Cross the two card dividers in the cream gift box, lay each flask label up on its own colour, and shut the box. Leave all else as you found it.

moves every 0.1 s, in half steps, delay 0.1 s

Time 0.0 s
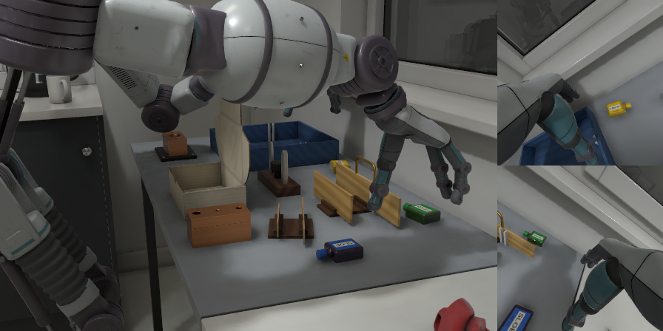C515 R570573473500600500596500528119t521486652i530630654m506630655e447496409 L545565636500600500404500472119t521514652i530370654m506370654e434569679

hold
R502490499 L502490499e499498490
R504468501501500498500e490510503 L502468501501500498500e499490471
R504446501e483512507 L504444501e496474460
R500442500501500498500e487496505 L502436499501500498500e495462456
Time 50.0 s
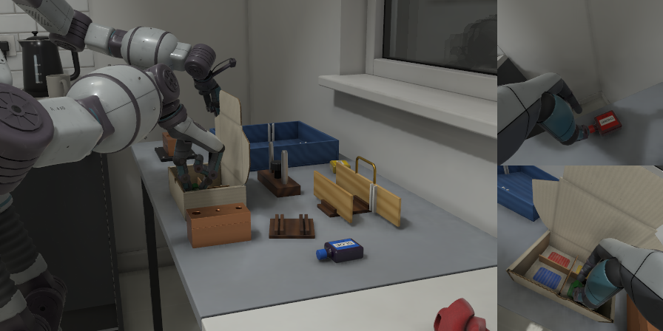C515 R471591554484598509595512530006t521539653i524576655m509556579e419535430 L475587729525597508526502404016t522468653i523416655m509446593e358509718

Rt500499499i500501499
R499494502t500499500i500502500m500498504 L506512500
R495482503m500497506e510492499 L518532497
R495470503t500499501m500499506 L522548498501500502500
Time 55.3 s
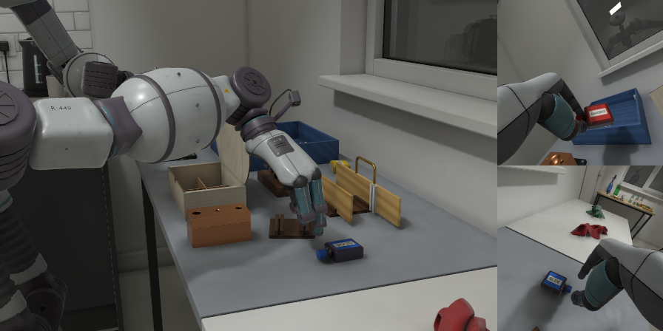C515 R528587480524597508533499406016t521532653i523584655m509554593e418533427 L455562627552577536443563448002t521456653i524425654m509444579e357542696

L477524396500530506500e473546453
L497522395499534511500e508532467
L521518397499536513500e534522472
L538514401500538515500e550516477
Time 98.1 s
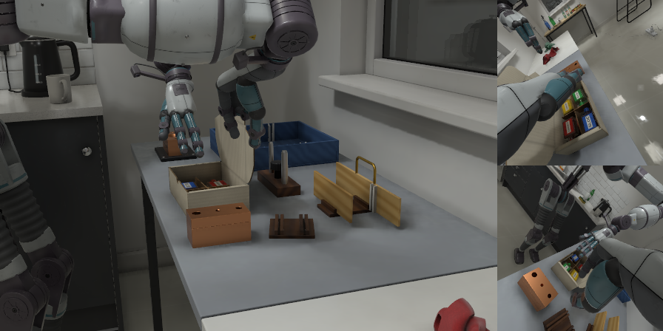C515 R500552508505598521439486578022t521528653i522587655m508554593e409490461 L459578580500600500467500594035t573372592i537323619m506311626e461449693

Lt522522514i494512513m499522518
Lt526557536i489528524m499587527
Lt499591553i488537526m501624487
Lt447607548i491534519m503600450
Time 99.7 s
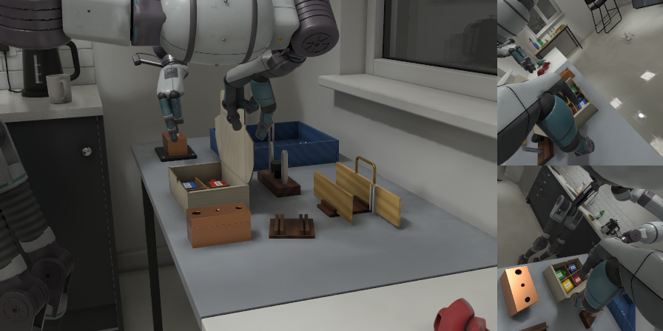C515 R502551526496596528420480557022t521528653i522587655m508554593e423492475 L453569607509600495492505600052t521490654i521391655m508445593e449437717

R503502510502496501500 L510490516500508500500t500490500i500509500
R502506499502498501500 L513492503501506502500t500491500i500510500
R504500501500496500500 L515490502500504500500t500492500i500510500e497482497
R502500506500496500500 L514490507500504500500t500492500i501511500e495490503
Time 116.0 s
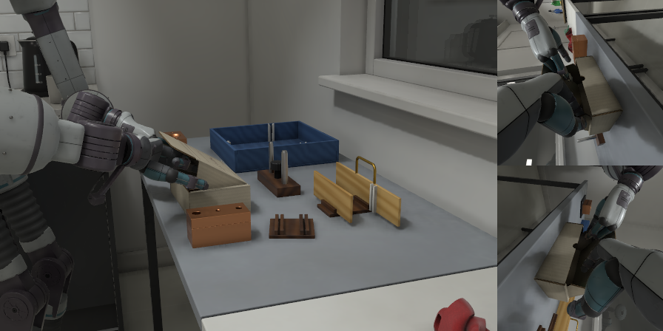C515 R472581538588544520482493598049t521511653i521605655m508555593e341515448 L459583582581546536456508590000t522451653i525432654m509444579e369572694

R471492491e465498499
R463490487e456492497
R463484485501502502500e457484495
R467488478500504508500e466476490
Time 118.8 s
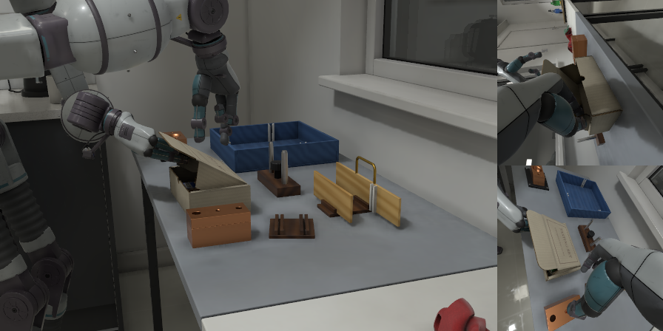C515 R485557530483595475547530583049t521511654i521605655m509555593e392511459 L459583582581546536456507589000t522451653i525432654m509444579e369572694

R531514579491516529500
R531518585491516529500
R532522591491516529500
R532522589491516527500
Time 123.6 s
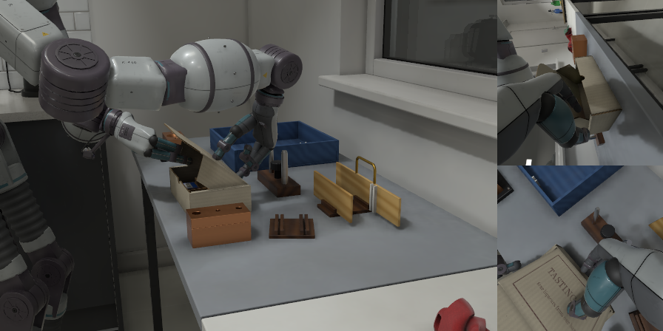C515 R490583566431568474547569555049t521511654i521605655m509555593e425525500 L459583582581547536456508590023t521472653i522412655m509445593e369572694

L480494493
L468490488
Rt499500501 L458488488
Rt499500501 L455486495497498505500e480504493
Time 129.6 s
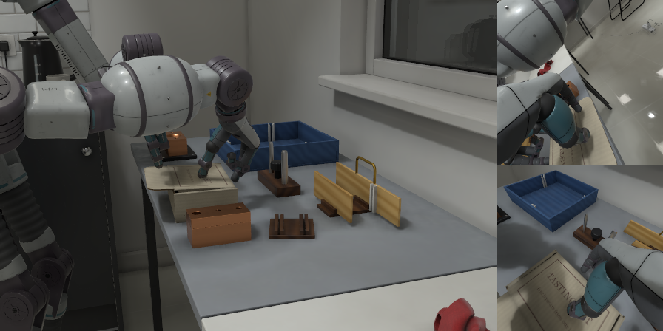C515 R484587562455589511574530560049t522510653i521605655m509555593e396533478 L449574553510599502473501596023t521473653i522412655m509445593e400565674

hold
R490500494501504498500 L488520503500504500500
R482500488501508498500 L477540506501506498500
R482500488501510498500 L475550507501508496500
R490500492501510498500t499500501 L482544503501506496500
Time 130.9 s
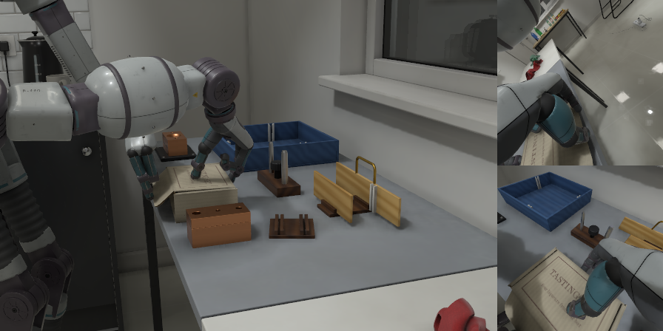C515 R481587560458589515579528555049t522511654i521606655m509555592e390533474 L442594554513599503479500598023t523472653i522412655m509445593e391569679

R500500500498500501500t500506499m500500496 L502516499t499501500
R501500502497498503500 L504510501
R502498501496498507500t499505500i500493500m500500497 L511506501t498501500
R504496501494498510500t499504500i500492500m500500497 L518504504
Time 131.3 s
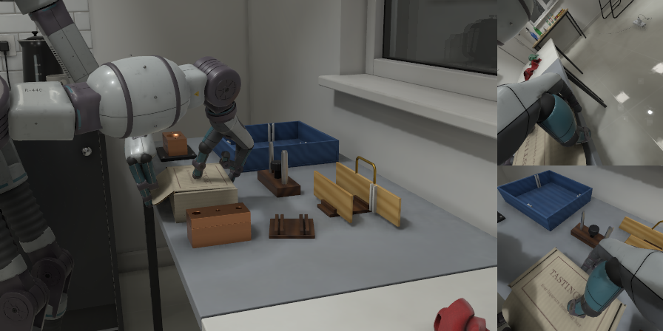C515 R482587560456589513578531555043t522516653i521605655m509555587e392533475 L442597554513599503479500598023t523472654i522412655m509445593e390569680

R504496501492498510500t499495500i500499500m500500506 L519498503t497501500
R503496503490498511500t500493500i501500500 L519494503i500499500
R501498504491496513500 L518492504t496501500
R501498502491496513500 L518488504t495500499
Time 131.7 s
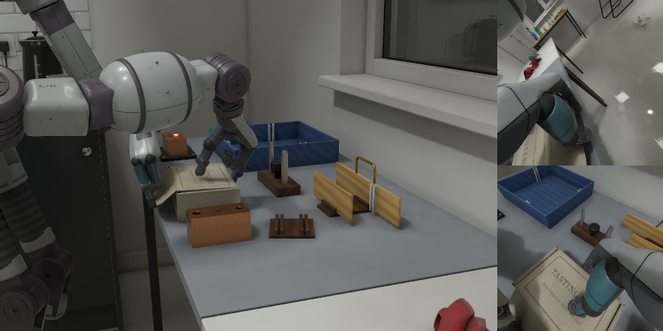C515 R483585560450586508575539554050t521512653i520611654m509554592e398531478 L445597554513599503479500598023t524473654i523412655m509445593e392568680

R501500502491496513500i502493501 L520484505t494500499
R501500504489494513500i502491501 L520478505
R503500503490494515500i502489501 L518478504t493501500
R503500503490494515500i502488501 L513476503t493501500i499500499
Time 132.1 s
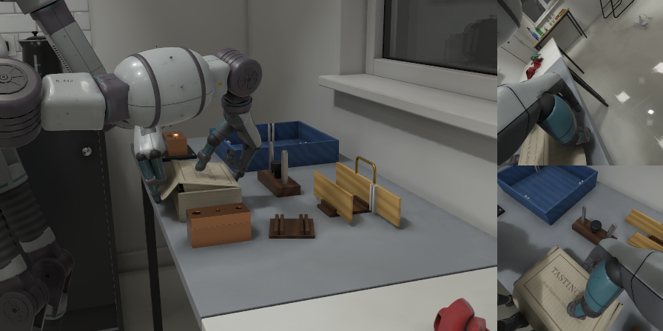C515 R484584561443582501570548553052t521511653i521611654m509554593e405530482 L448594555513599502478500598023t523472653i523412655m509445593e394567680

R501498504489492513500 L511474501
R501496504489492513500i502490500 L511472501i499500500
R503496503489492513500i502490500 L511472501t498499499i500499500
R503498503489492513500 L509474502t500495499i500503500m500500499
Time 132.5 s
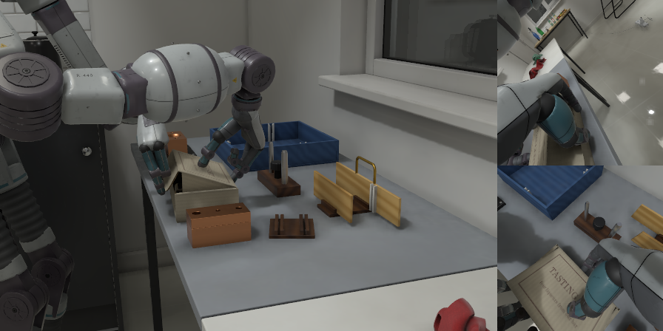C515 R484584561436576492563558552049t521511653i521606655m509554593e411528487 L450589555513599502478501598025t521473653i522411654m509445593e397566679

R505496503490494511500 L511476501t500499500i500501500m500501500
R503496503492494508500i501492500 L515480502
R501496502493494506500 L517486502499500502500i500499500
R498498501495496505500 L519492503499500504500
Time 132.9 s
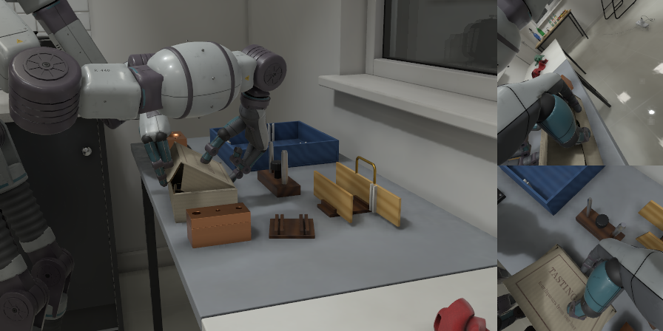C515 R485583561431571485557566550048t521511653i522604655m509554593e416527491 L452585556513599502478501598023t522472653i522413654m509446593e399565679

R498500501i501494500 L522496505498500507500m500499500
L524498506498500509500
Ri500494500 L520500505499500511500
R497502497502500499500 L516500504
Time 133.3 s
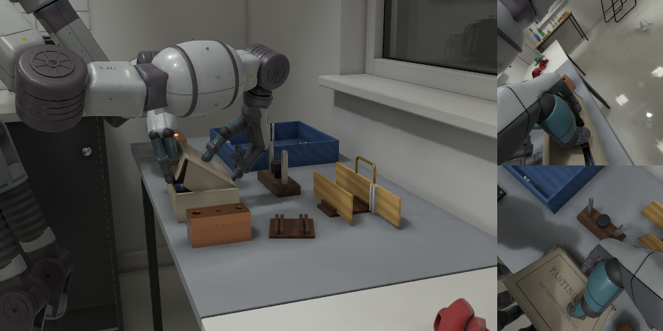C515 R485583561430570483555567550049t521511653i522605655m509554593e417527492 L455584556509600501479501598023t521472653i522412654m508445593e402563679

R495502497503502497500 L509502504501498502500
R493502496505504497500 L505500503501496496500
R492504494505504495500 L502498501501496489500t501500500
R490506494507504494500 L502498499504498484500
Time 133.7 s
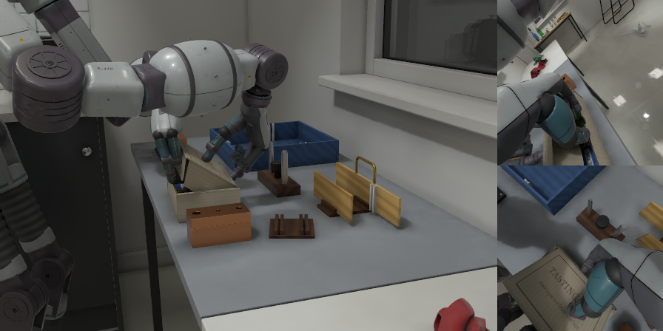C515 R486582561432572486557565550048t521511653i521604655m509554593e415527490 L456584556510600501479501598023t521472653i522411654m508445593e402563679

R488508495508504492500 L500498500505498478500m500501499
R488510495510506491500i501497500 L498498501504498476500
R488508495510506491500 L498500501504498476500
R490508494510504491500i501498500 L498498499503498481500t498501500
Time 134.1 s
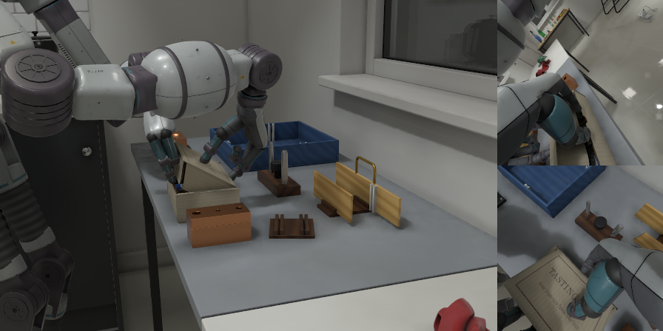C515 R485583561435576491562559551048t521510653i521602655m509554593e411528487 L455584556525597505479500598022t523472653i522412654m508446592e400564680

R490508494510504489500i501499500 L496498499502498485500t497501500
R488510495510506489500 L493496498501498489500t496501500m500500501
R486510495511506487500i500501500 L491492498500500494500
R488510495513506486500 L487490497t496501500
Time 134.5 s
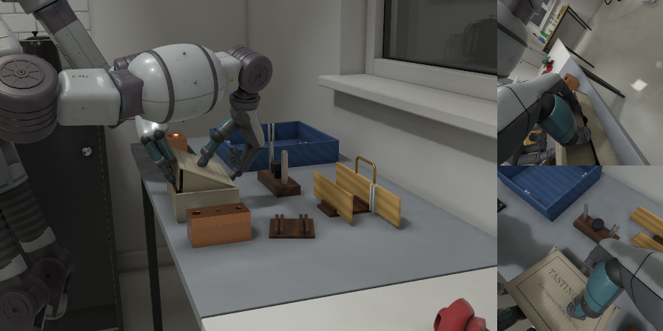C515 R484584561441580498568551553048t521510653i522602654m509554593e404530482 L454584556534594507478501598023t523472653i522412654m508446593e398566680

R486510495514506484500i500501500 L482488496499500504500t495501500
R489510497514504484500t501500500i500501500 L480486495499500511500
R489510497512504484500 L478480493497500513500t500499500
R491510496512504484500 L478478495498500515500t502499500
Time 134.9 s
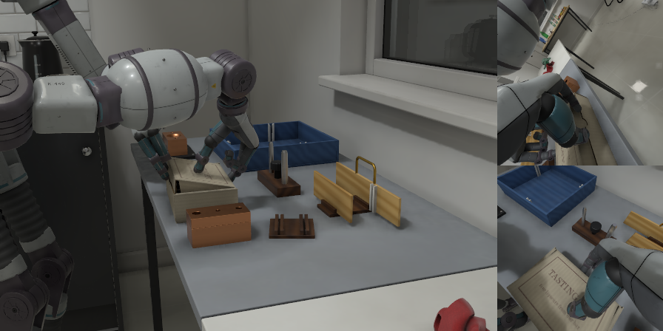C515 R482585560450586508574538555049t521510653i522604654m509554593e396532477 L450581555530595506478501598024t519473653i522412654m508446593e397566679

R493510496513504486500i500501500 L480478495498500515500
R493510498511504487500 L484478496496500516500
R493510498509502487500 L487478497496500518500t501500500
R493508498509502487500e468500481 L489478499498502515500
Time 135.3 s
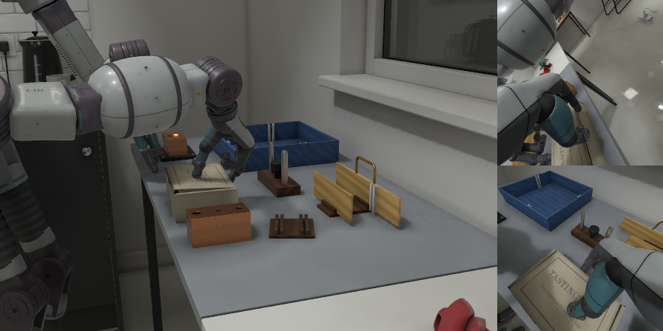C515 R482587560459590515579527555049t521510653i522605654m509554593e389534474 L446576554519598503478501598023t521472653i522412654m508446593e398566677

L491484498499502511500
R498504499t501501501 L496494499499500504500
hold
hold
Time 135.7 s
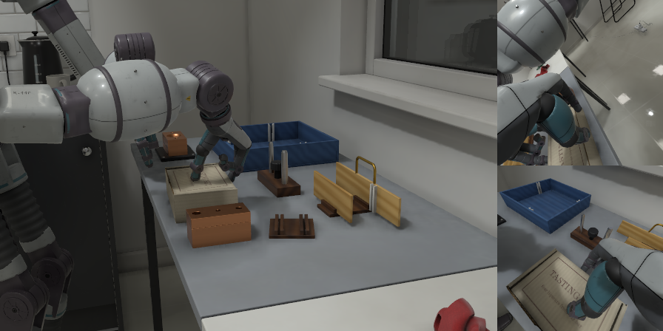C515 R481587560463591518580522555049t522510653i522605654m509554593e387533472 L444574554513599502479501598023t521472653i522412654m508446593e399565676

R504494501503500495500t501499500i500502500 L493488506t500502500i499498500
R511484501504500493500t500495500i499505500 L485476514t500506500i499494500
R511472501504500491500t500491499i500508500 L482466519t500509500i499491500
R508462500504500491500t499489499i500510500 L485464522t500511500i499490500
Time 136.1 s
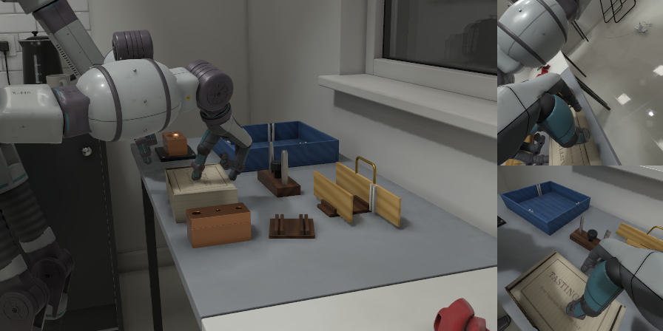C515 R483585560465592519581519556054t522508654i521609654m509554593e386533472 L442570556513599502479501598029t521476653i522408654m508446593e399565677

R506448492t499489499i500511500 L490462523t500511500i500490500
R506434482t499489500i500508501 L493458522t500511500i500489500
R507422471t500489500i500509499 L495456522t500511500i500489500
R508420461t500492499i500508498 L497456519t500511500i500489500
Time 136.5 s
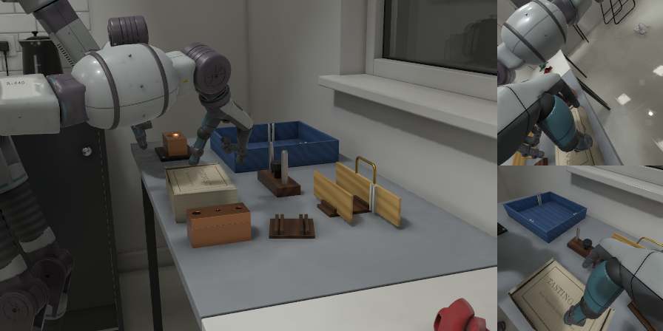C515 R484573558469593520581515556076t521493653i521622655m509554593e387528468 L440562561514599502479501598049t521490653i521394655m508446593e402563679

R509430454 L496460518t500511500i500490500
R507440448 L498466517t500511500i500490500
R505452439 L498470515t500511500i500490500
R503456431 L500472515t500510499i500490499
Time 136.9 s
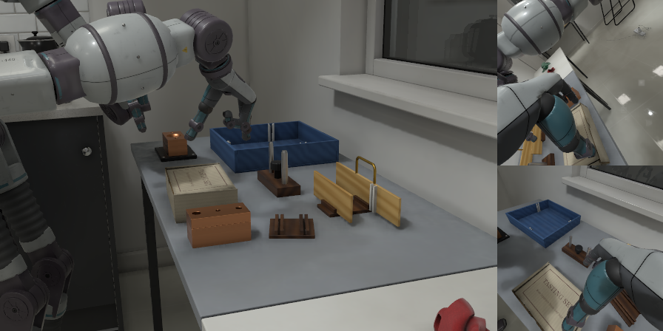C515 R486559548469593521581515556085t521487652i521629653m509554593e386521462 L439554565513599502479501598071t521504654i521379655m508446593e405562680

R500460421 L501474512t501508498i501493498e509496496
R498464412 L501476512
R497472402 L501480510
R497478403 L502484508t500501500
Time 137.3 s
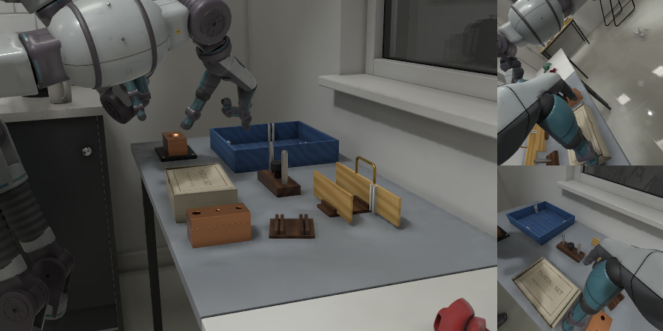C515 R486550530469593521581515556085t521487652i521629653m509554593e380513455 L439548567513599502479501598082t522513652i522375654m508446593e407561680

R496490439 L501492504
R498498478
L501500502
hold
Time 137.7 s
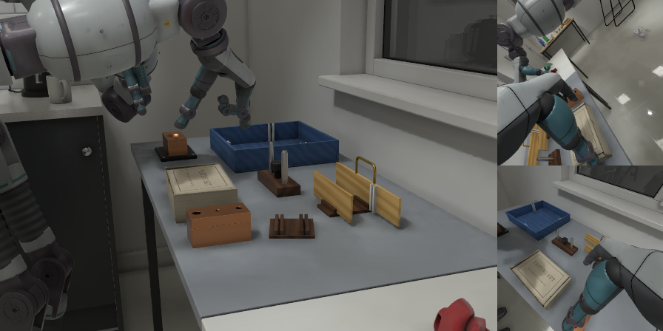C515 R485548519469593521581515556085t521487652i521629653m509554593e378511453 L440546568513599502479501598083t522514652i522376654m508446593e407560680

hold
hold
hold
L498500499
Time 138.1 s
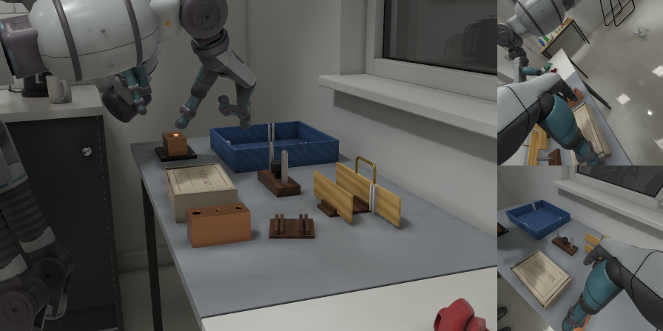C515 R485548519469593521581515556085t521487652i521629653m509554593e378511453 L440546568513599502479501598083t522514652i522376654m508446593e407560680

hold
hold
hold
hold
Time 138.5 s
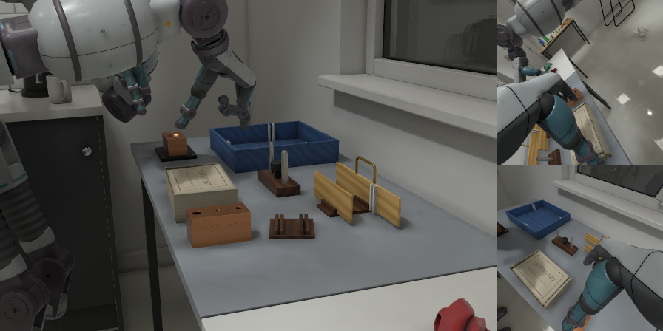C515 R485548519469593521581515556085t521487652i521629653m509554593e378511453 L439546568513599502479501598083t522514652i522376654m508446593e407560680

hold
hold
hold
hold
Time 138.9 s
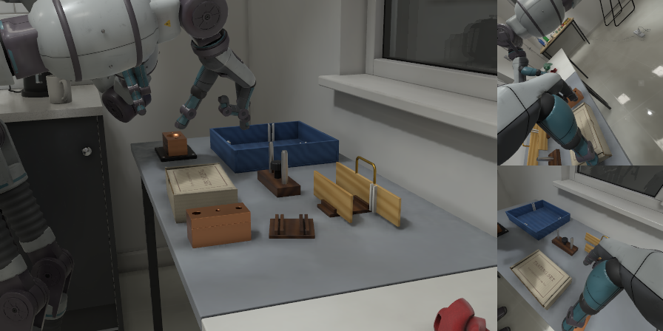C515 R485548519469593521581515556085t521487652i521629653m509554593e378511453 L439546568513599502479501598083t522514652i522376654m508446593e407560680

hold
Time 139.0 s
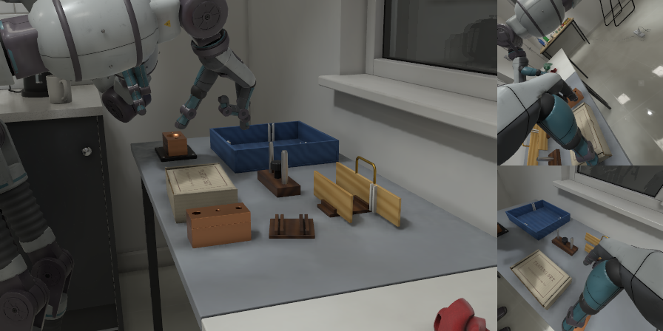C515 R485548519469593521581515556085t521487652i521629653m509554593e378511453 L439546568513599502479501598083t522514652i522376654m508446593e407560680

hold
hold
hold
hold
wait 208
done
